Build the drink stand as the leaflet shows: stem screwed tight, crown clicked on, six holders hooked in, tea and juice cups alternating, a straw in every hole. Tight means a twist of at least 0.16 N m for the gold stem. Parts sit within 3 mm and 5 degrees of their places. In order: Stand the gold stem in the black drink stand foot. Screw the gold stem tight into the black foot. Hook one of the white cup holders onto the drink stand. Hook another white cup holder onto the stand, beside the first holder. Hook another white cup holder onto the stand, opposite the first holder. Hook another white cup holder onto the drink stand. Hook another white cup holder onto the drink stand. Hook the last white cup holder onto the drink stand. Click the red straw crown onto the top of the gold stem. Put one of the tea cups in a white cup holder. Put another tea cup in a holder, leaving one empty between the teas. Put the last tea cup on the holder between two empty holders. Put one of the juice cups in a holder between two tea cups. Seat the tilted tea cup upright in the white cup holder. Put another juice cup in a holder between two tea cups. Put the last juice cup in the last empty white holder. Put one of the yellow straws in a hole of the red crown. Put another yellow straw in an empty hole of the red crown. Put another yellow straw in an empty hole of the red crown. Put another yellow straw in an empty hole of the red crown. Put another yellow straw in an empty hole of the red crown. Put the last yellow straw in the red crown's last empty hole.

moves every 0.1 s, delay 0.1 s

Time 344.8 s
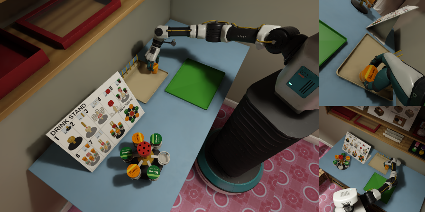C558 R489721467500600500446500416045t515513624i524573625m506573625r490540563l479539557e574653464

Rr500500497l501501498
Rr500500497l500500498
hold
R503496499r500501497l500500498
R503486499
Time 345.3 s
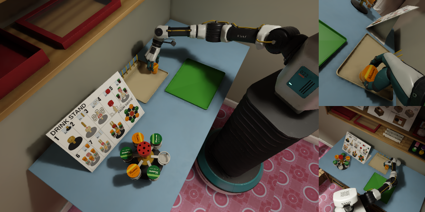C558 R489721467499600500446500416045t515513624i524573626m506572625r491540559l479540554e574653464

R502474497
R502463491501499500500r499501499l500501499
R504460481500497500500
R506469465500494500500
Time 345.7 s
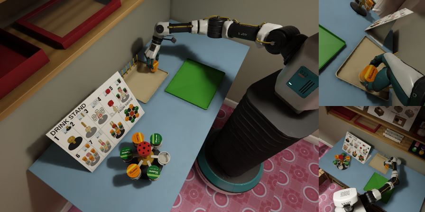C558 R489713466500600500446500416045t515513624i524573626m506572625r490541557l479540552e576647469

R507481451500491500500r500501499l500501499
R507492442499490499500
R506494441499490500500
R507496440500490500500
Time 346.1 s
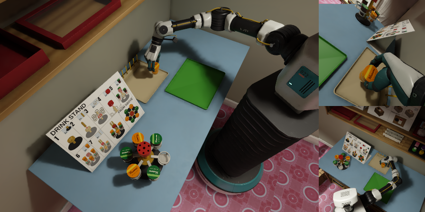C558 R491705449500600500456500410045t515513624i524573626m506572625r490542556l478542551e578640472

R507494441500491500500
R507492441499492500500
R506491442499493500500
R507489442500494500500
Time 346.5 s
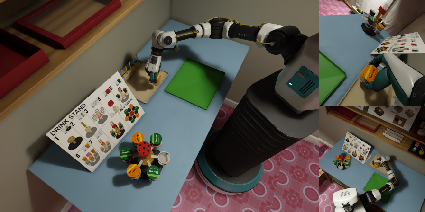C558 R494703426500600500467500406045t515513624i524573626m506572625r490542556l478542551e577651467

R507487442500496499500
R506485443
R506483443
R507481444
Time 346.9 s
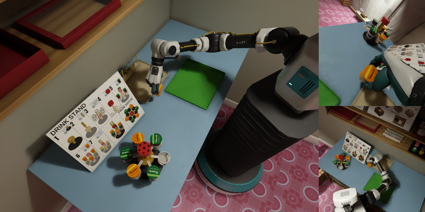C558 R496699403501600500473500404045t515513624i524573626m506572625r490542556l478542551e573665454

R507480445
R507480445500501500500
R507479444
R507479445500501499500
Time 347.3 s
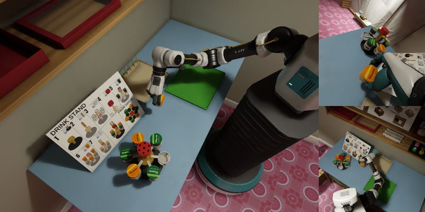C558 R498692381501600500473500404045t515513624i524573626m506572625r490542556l478542551e568676433

R507480445500501499500
R507483444
R507486442500499501500
R506491443500497501500
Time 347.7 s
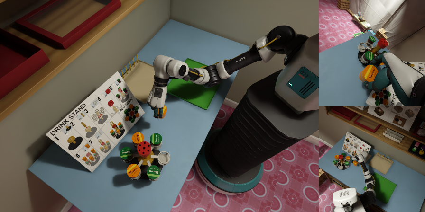C558 R500685359502600500471500404045t515513624i524573626m506572625r490542556l478542551e566680406

R506495442500495501500
R505502442500493501500
R505508443500491501500
R504512447500489501500
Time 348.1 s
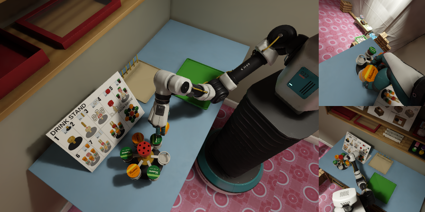C558 R502684336502600500477500403045t515513624i524573626m506572625r490542556l478542551e568676382

R503513452500489502500
R503513461500491502500
R503513471500494501500
R502511484499496501500
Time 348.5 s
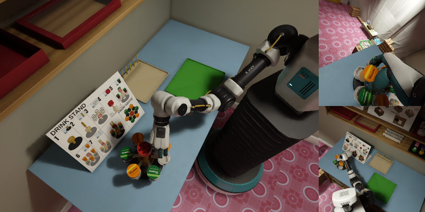C558 R503689316501600501491501400045t515513624i524573626m506572625r490542556l478542551e570670368

R501508493
R501504499
R502501500
hold
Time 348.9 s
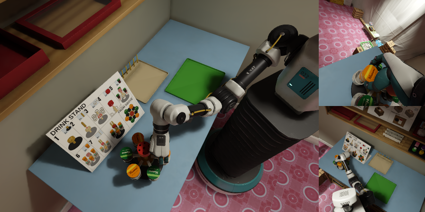C558 R503694312500600500495500400045t515513624i524573626m506572625r490542556l478542551e570669366

hold
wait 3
R501498500
R500498501
hold
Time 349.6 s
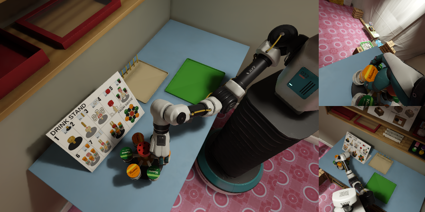C558 R503694312500600500495500400045t515513624i524573626m506572625r490542556l478542551e570670366

hold
hold
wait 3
R503501499501500501500
R505504499502500503500
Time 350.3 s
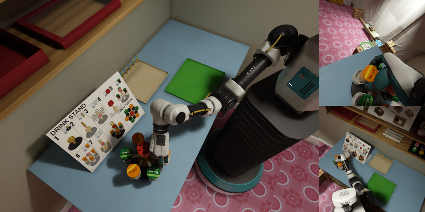C558 R503694312500600500495500400045t515513624i524573626m506572625r490542556l478542551e570670366

R506509499502500504500
R504512499501500504500
R503514500
R502513500
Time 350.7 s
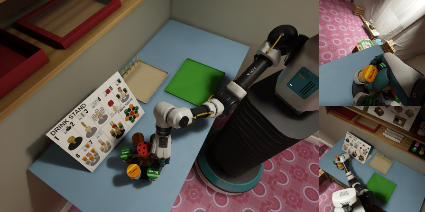C558 R504698312495600502495501400045t515513624i524573626m506572625r490542556l478542551e573672365

R502512500
R501509500
R501505499
R501503500
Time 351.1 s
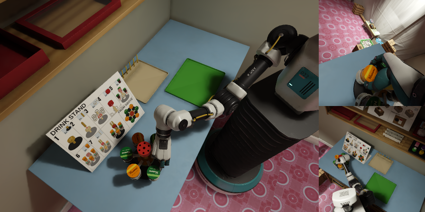C558 R504703312495600502495501400045t515513624i524573626m506572625r490542556l478542551e574674366

hold
R502500500
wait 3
R502501500t500508499i499496499m500496499
Rt500501500i500500501m500499500
Rt500498500i500502500m500502500
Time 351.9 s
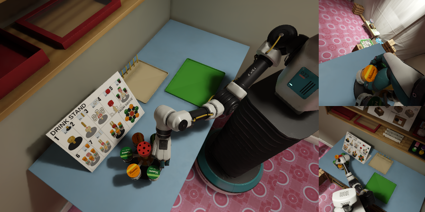C558 R504704312495600501495501400045t515512624i524573626m506572625r490542556l478542551e575674366

Rt500496500i500504500m500505500
R501500499t500491500i500515499m500514500r500499502l500499501
Rt500489500i500516499m500517500r500497503l501497503
R501497499t500495500m500512500r500499506l501498505
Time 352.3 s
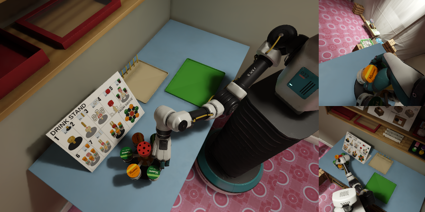C558 R504705312495600502495501400057t515507624i524579626m506579625r490542557l478541551e575674366

Rt501500500r500499504l500499503
R501496500t500502500i500501500r500500503l500500502
R502494500r500500502l500500502
R502486500r500500502
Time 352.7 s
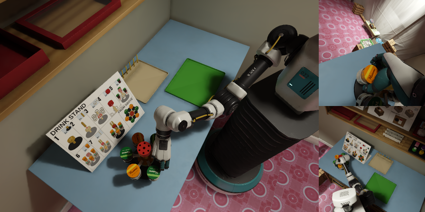C558 R504705312495600502495501400073t515502624i524591625m506591625r490540562l478539555e575674366

R502478502500502501500r500500502
R501473508499507500500r500500502l500500502
R502475515499513500500r500500502
R502480521500517500500
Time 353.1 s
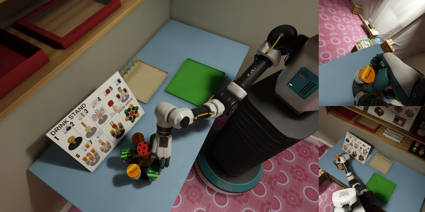C558 R504698313495600501491501400073t515503624i524591625m506591625r490540565l478539558e575674366

R503486523500519500500l501500501
R502487524500520500500
R502489525500520499500
R501488524500519499500
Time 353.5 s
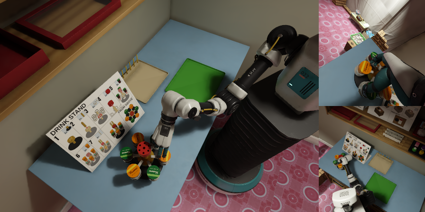C558 R504692322495600501467500406073t515503624i524591625m506591625r490540566l479539559e578679369

R500488523500519500500
R499487522500520500500
R498487521500520500500
R496486520500519500500
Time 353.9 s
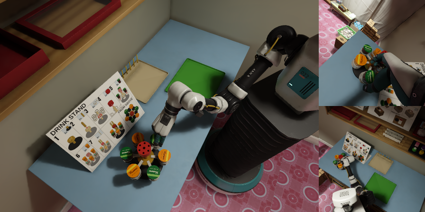C558 R504687332496600502442499418073t515503624i524591625m506591625r490540566l479539559e580682372

R494485519500519500500
R492484519500520500500
R490484518500520500500
R489484517500519499500
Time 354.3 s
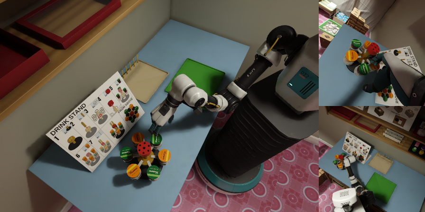C558 R501682340497600502422499437073t515503624i524591625m506591625r490540566l479539559e579682373

R488483516500519500500
R487482516500519500500
R486482515500520500500
R484480515500520500500
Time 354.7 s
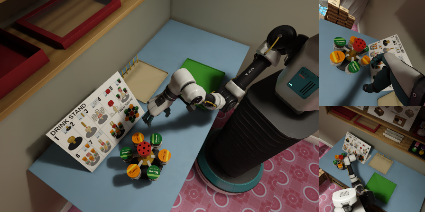C558 R496676347499600502409500460073t515503624i524591625m506591625r490540566l479539559e575679373

R483481514500520500500
R482480513500519500500
R482480513500519500500
R482480513500519501500
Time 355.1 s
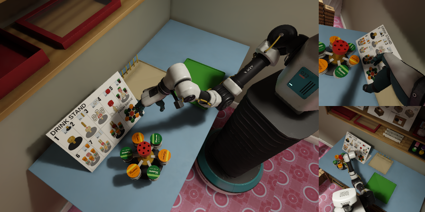C558 R489669352500600502401500486073t515503624i524591625m506591625r490540566l479539559e569673373

R482481512500519501500
R485484510500516501500
R489486508500513500500
R494491504
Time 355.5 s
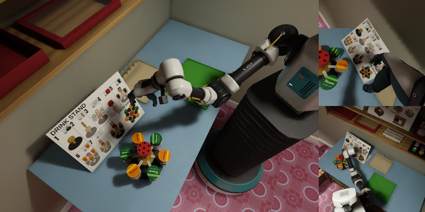C558 R481662357500600501401500511073t515503624i524591625m506591625r490540566l479539559e563666372

R499495501500503501500
hold
hold
R501498500
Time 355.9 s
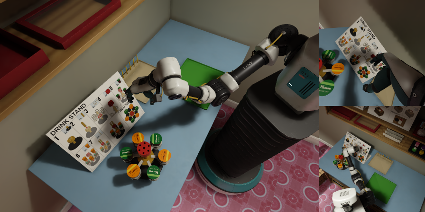C558 R479661359500600501402500518073t515503624i524591625m506591625r490540566l479539559e562664372

B500503500
B500514500
B501529500
B501543499
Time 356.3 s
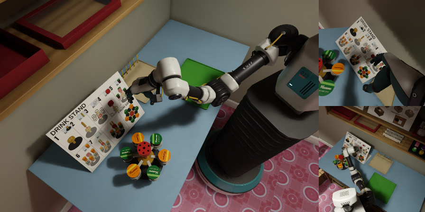C558 R480661358500600501402500518073t515503624i524591625m506591625r490540566l479539559e563664370

B501554499
B501561499
B502563499
B502560499
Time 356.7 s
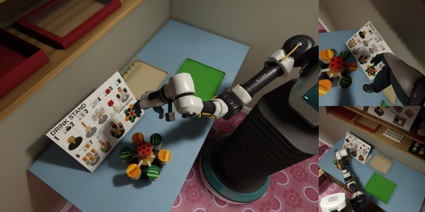C558 R491660338500600501402499518073t515503624i524591625m506591625r490540566l479539559e573663351

B501552500
B501541500
B501527500
B500512500
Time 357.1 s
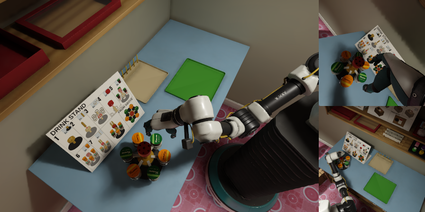C558 R501661319500600502402499518073t515503624i524591625m506591625r490540566l479539559e583664333

hold
hold
hold
hold
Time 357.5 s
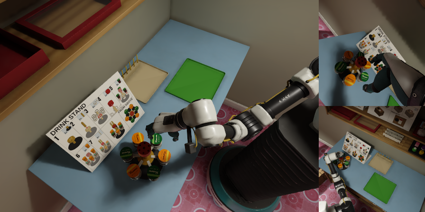C558 R501661318500600501402500518073t515503624i524591625m506591625r490540566l479539559e584664331

hold
hold
hold
hold
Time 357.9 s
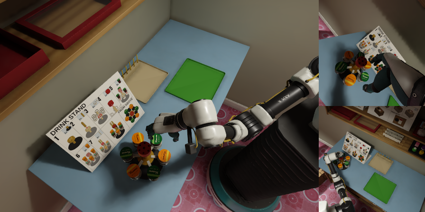C558 R502661317500600501402499518073t515503624i524591625m506591625r490540566l479539559e584664330

R499505504500504500500
R498513507500508500500
R495523511500513500500
R494529514500516500500
